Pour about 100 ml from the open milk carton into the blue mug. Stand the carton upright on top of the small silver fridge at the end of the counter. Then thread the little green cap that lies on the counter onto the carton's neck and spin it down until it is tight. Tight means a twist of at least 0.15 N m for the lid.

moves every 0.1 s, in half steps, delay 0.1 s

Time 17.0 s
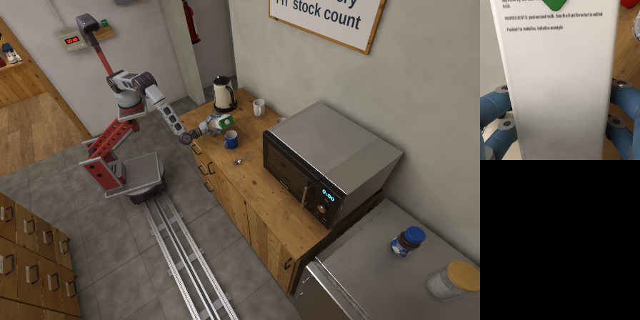C549 R446747546583500556531583454054t518466646i518536647m482536646r482467646e348676553

R492494512470500478500
R488480507468500479500
R482464504469498481500
R479448499471498480500
R479444499471500480500
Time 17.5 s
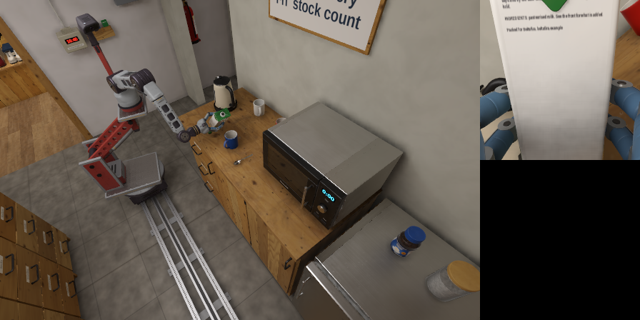C549 R443742548583501556545560434054t518466646i518536647m482536646r482467646e346668554

R473440501471502480500
R465442507469502481500
R452448517469506481500
R440456527471510482500
R424468540473516485500
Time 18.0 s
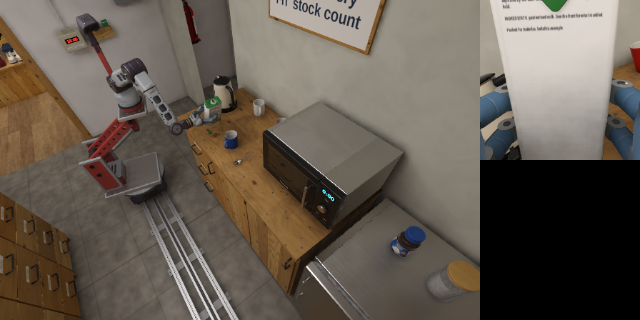C549 R433728550585501553550530419054t518466646i518536647m482536646r482467646e338651558

R413480551476520489500
R408488558480522491500
R409494559481522492500
R411498558484522492500
R417498556485520494500
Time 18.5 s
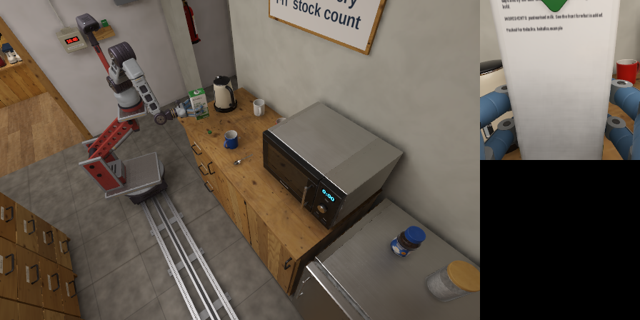C549 R411724563594502535535508407054t518466646i518535646m482536646r482466646e328634566

R437500542488516494500
R460498527492510496500
R483500511
hold
hold
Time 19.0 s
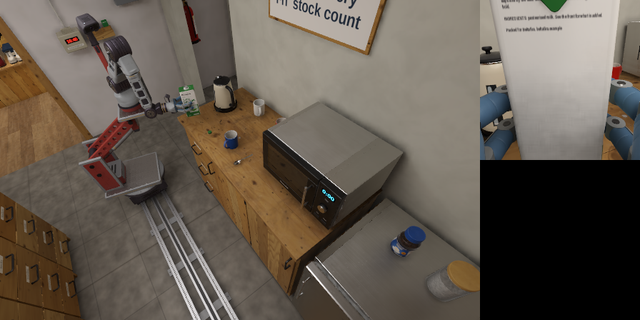C549 R399724570597501524524500403054t518466646i518535646m482536646r482466646e326631568

R500498500
R502498499
R512498493502498499500
R529500482504494499500
R552500466510486503500
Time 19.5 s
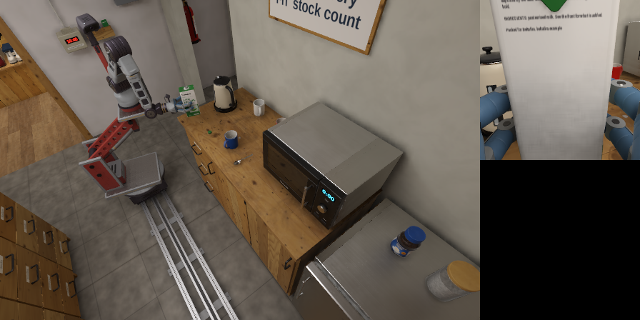C549 R401724569597500526526501403054t518466646i518535646m482536646r482466646e327633567

R574498452515480506500
R588498440516476508500
R592500440516476508500
R592504440520476509500
R592510445521478511500
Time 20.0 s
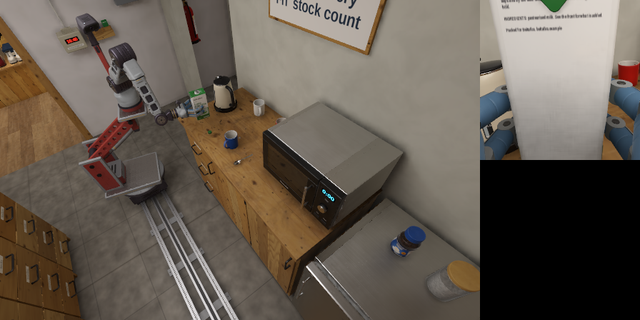C549 R423725555589501546546518413054t518466646i518535646m482536647r482466646e334644561

R581522454526482513500
R568534467528488516500
R552544479532492518500
R540550489532496521500
R529554498532500521500
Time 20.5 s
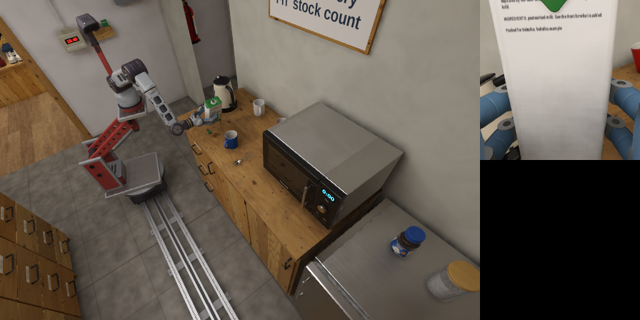C549 R439733548582500557551543426054t518466646i518535646m482536647r482466646e343663554

R524554501532502521500
R521552501532502521500
R519542498530502522500
R513524494530500522500
R510508490533500522500
